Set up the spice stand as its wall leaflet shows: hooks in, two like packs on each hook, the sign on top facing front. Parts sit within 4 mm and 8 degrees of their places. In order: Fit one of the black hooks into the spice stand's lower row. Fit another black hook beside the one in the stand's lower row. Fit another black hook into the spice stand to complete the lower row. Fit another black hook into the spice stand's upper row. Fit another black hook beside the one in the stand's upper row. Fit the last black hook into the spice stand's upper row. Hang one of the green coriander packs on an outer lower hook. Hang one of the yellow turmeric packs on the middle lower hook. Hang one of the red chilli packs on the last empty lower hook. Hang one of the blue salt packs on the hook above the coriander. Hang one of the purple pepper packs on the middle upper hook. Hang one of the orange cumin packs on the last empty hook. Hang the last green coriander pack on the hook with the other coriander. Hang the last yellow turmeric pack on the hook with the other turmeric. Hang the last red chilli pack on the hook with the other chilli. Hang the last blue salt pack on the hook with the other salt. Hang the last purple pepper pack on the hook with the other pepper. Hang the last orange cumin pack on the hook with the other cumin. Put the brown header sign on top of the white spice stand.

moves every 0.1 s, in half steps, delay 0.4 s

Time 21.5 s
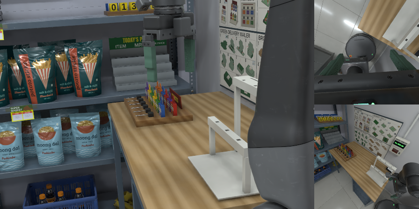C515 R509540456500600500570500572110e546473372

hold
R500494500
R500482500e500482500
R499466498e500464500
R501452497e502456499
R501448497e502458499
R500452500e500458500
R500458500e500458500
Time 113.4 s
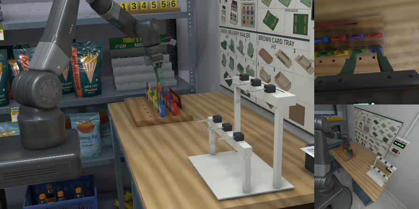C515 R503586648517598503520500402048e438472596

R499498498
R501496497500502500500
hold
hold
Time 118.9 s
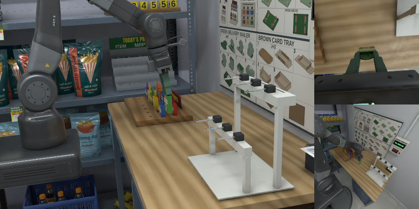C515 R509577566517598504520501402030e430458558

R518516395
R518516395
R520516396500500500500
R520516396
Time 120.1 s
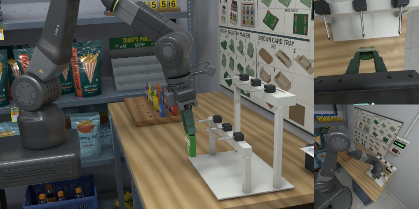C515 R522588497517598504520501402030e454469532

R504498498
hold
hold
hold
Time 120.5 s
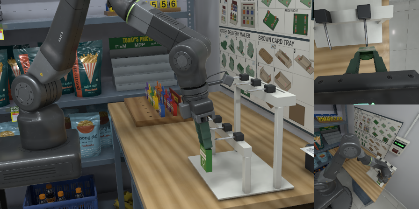C515 R530591482517598504520501402030e462476523

hold
R498498505
hold
R498498505
R497498503
hold
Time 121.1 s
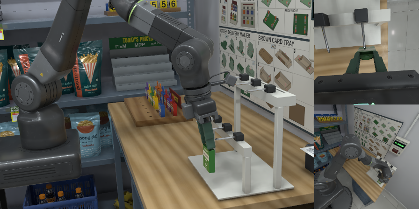C515 R531591482517598504520500402030e463476523

hold
R509498505500502500500
R523498507499502503500
R533498509
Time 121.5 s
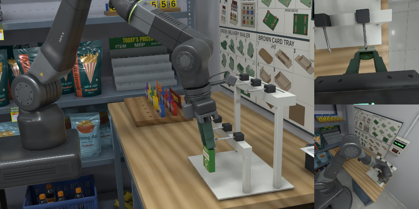C515 R531591483517598504520500402030e463476524

R537498509
R537498509
R536498507
R528502507
R516506506
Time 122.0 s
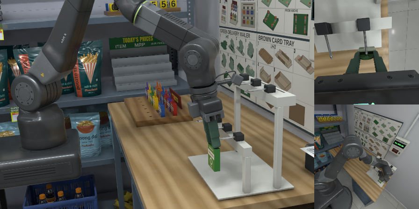C515 R536591484516599503519500402030e465478524

hold
R498500501
hold
hold
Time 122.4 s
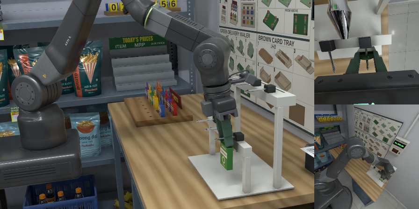C515 R544592485516599503519500402030e470481524

hold
R499498503500500500517
hold
hold
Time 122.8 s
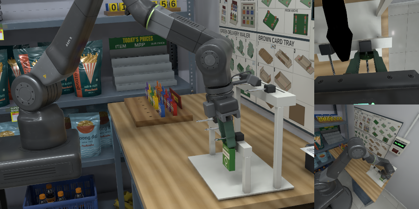C515 R545593485516599503519500402030e471482524

hold
hold
hold
R494478501
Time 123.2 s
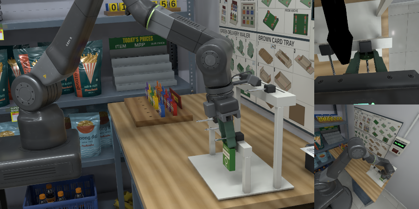C515 R545593485516599503519500402040e471482524

R492458502
R493452503
R492458510
R485458535
R477456561
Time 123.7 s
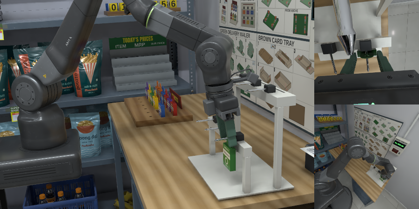C515 R544590485516599503519500402047e470481525

R473462585
R471472599
R471480604
R469484605
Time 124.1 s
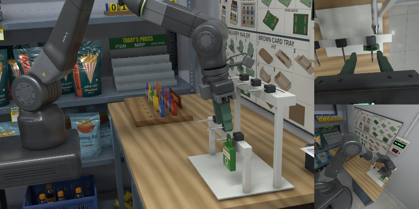C515 R542580490516599503519500402047e465476528

R470488606
R470492606
R470494606
R470496606
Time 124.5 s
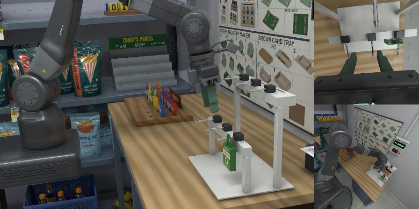C515 R536575511516599503519500402047e455469538

R472496606
R472498606
R472500606
R472502606501500497500
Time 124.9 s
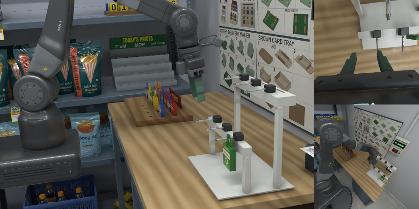C515 R530574535516599503519500402047e447464548

R470504606
R472504606
R472504606
R472506606
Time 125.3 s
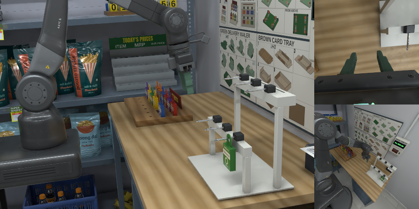C515 R524574558516599503519500402047e440462556

R472508606
R473508605
R473508605
R473508605502498499500
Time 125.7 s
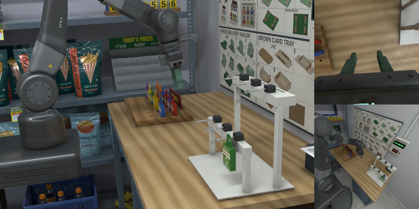C515 R518575582517598503519499402047e436461563

R473510603
R473512603
R473514605
R473516605
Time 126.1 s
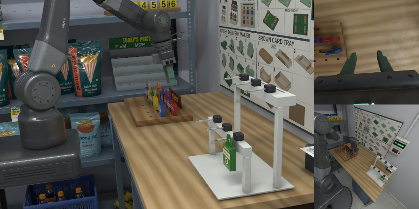C515 R512577605517598503519499402047e436462572

R473516603
R474518600
R474520600
R474524600
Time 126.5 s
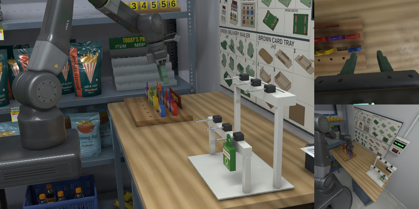C515 R506580628518598503519499402047e436466583

R475530598
R476536591
R482536566
R489532538
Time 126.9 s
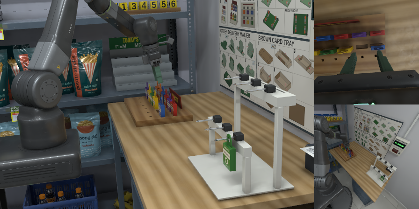C515 R501584651518598503519499402047e437471596

R495518513
hold
hold
hold
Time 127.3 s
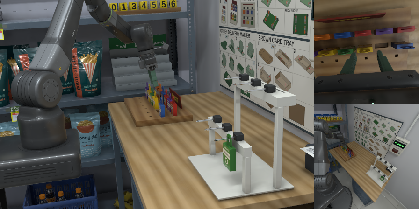C515 R496592669517598503519499402047e437480609

hold
hold
hold
R500498496
R499498494
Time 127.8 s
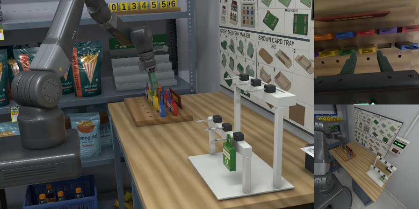C515 R496594670517598503520500402047e438481611

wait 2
R499508498
R499522498
R499534498
R499540498
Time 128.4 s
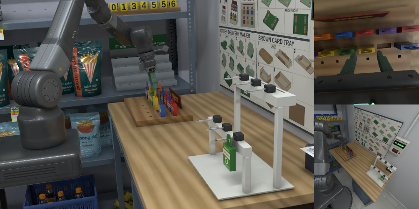C515 R496594669517598503520500402047e438481611

R499534498
R499522498
R499508498
hold
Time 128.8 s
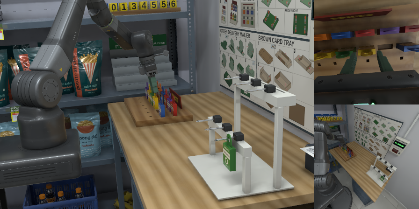C515 R496600669517598503520500402047e439483613

hold
R499498498500498500460
R499498498500498500460
R498498496500500500460
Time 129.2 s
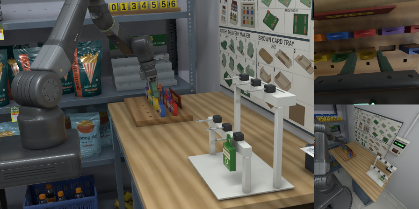C515 R496604670517598503520500402047e440486615

hold
R499498498500500500460
R499498498500500500490
R499498498500500500490
R499498498500500500490
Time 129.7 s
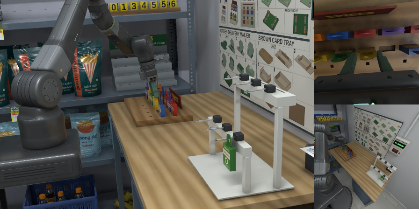C515 R496604669517598503520500402042e440486615

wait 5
R497480497
R498460496
R499448494
R499444487
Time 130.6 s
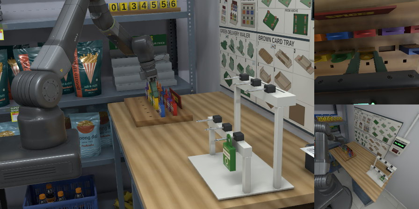C515 R497604670517598503520500402030e440486615

R499432470
R501422445
R503428421
R504444408
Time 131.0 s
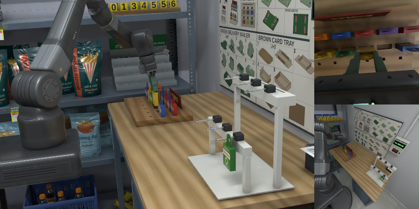C515 R496596669517598503520500402030e439483612

R503458402
R503466397
R505474392
R507480391
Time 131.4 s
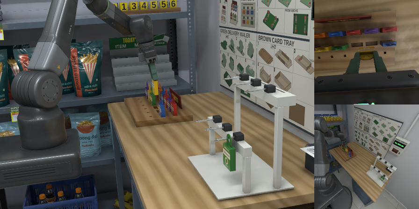C515 R497581656517598504520500402030e435473600

R507486391
R507490391
R507492391
R507494391500502500500
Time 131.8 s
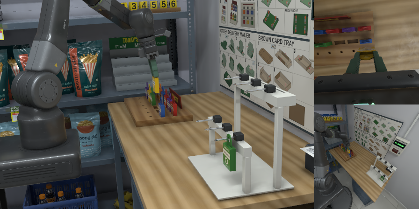C515 R498574633517598504520500402030e431464584

R509498390
R509500390
R510502392
R511504394
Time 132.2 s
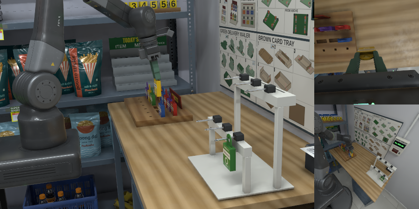C515 R500572609517598504520500402030e427460571

R512506393
R514508392
R514508392
R514510392
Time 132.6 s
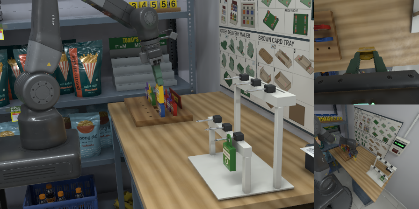C515 R502573586517598504520501402030e424458562

R515512394
R517514393
R519516394
R522518395
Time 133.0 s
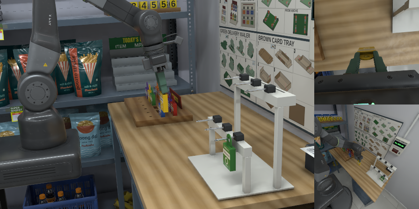C515 R505575562517598504520501402030e425457556

R525518396
R525520396
R530524398
R536528402
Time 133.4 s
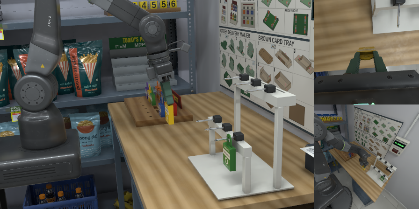C515 R509578539517598504520501402030e430458551

R545532411
R550536422
R549532449
R542524476
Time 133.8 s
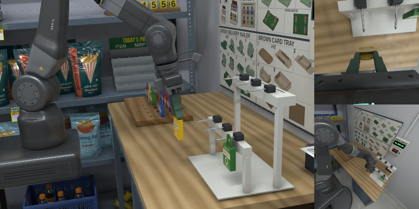C515 R515583516517598504520501402030e441462543

R522510494
R504502500
hold
hold
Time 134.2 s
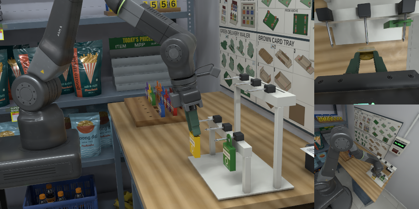C515 R526590502517599504520501402030e455469534

R499498503
hold
R497498503
R498498505
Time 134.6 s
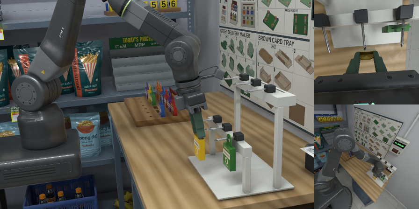C515 R527591501517598503519500402030e458471534

hold
hold
R509496505
R523496507
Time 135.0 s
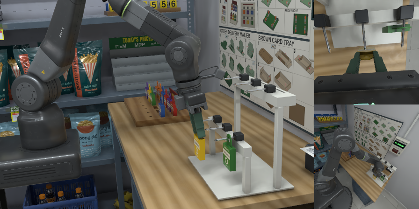C515 R528591502517598503519500402030e458471534

R533498509498500501500
R537498509
R537500509
R535500508
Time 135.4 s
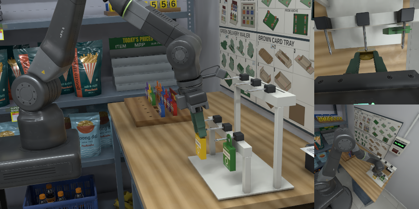C515 R529591503517598503519500402030e458471534

R525504506
R515506504
R505504502
hold
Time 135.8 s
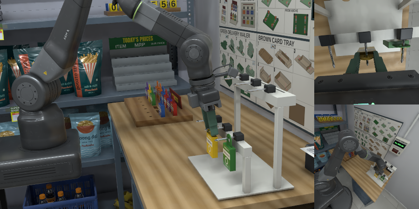C515 R538591504516599503519499402030e463474535

hold
hold
hold
hold
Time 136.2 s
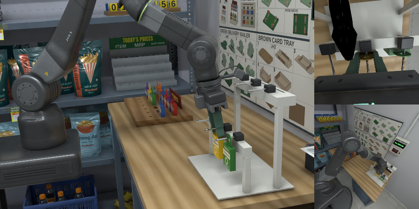C515 R541592505517599503519500402030e466476535

hold
hold
R498498501500500500517
hold
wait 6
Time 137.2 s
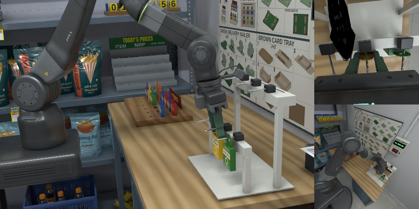C515 R541592505517599503519500402045e466476535

R496478500
R494460501
R491456504
R492462510
R489464534
R485466558
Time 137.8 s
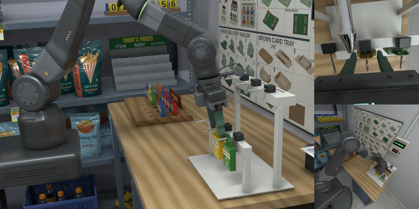C515 R541589505517599503519500402047e466475535

R479470584
R477478599
R478484605
R478490605
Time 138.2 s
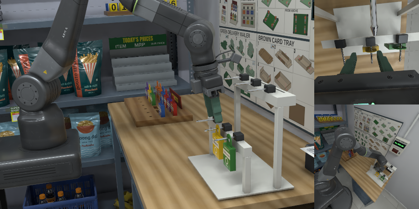C515 R539581509517599503519500402047e460471537

R479492607
R481494606
R478498605
R478500605
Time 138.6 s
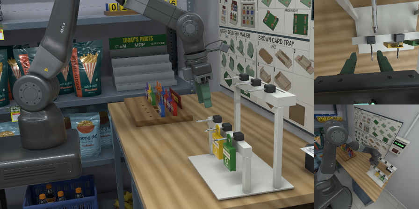C515 R535577531517599502519499402047e452466547

R480500604
R480502604
R480504604
R480506604
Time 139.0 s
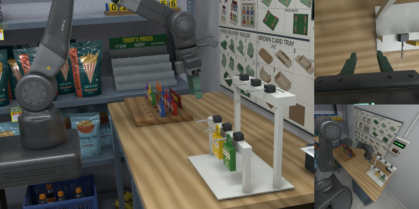C515 R530577554517599502519499402047e447464555

R480508604502498499500
R480508604
R480508604
R480512604
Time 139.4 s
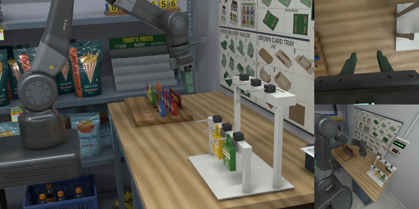C515 R526577577517599502519499402047e444464563

R482514603502500499500
R482516603
R480520600
R482524599
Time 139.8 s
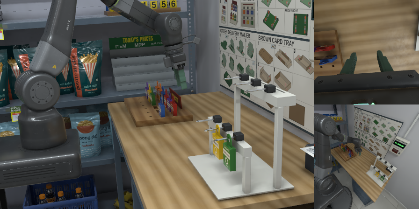C515 R522580600517599503520499402047e443465573

R483530596
R483536587
R486538561
R492534535
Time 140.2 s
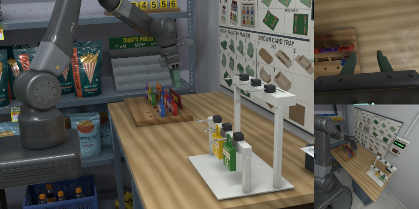C515 R518584623517598503520499402047e444469584

R495520513
R498504501
hold
hold
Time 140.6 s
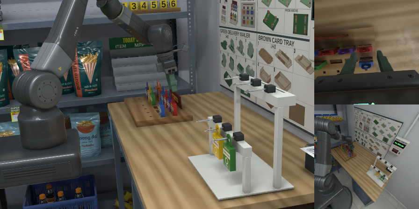C515 R515592640517598503520499402047e446475596

hold
hold
R500498496
R499498494
